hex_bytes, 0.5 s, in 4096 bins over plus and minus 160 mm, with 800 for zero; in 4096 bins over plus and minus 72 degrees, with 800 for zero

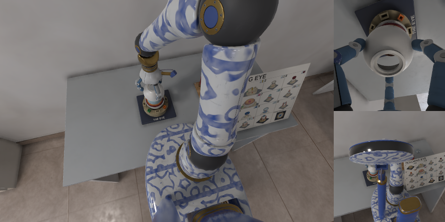R -63 594 403, 0 100 0, -55 0 -84, 87, tips 0 -53 147, 43 25 147, -44 25 147. Base. Head -15 64. Camera 762, 0 90 44, 100 0 0

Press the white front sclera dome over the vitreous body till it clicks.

80E8178528008008007DF800800800800800800800800800800800800800800
